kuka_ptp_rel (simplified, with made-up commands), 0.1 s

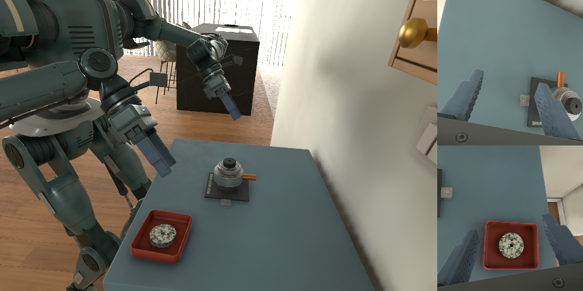R joints 51 58 -57 132 -143 83 32, 467 -219 158, 66 1 -76, 41 -84 35, 72. L joints 67 46 -77 127 37 -84 -81, 475 138 143, 64 -6 -77, 25 -93 28, 60. Torso joints 350. Base. Camera 717 -585 431, -33 82 -46, 91 40 6

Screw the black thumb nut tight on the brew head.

; hold
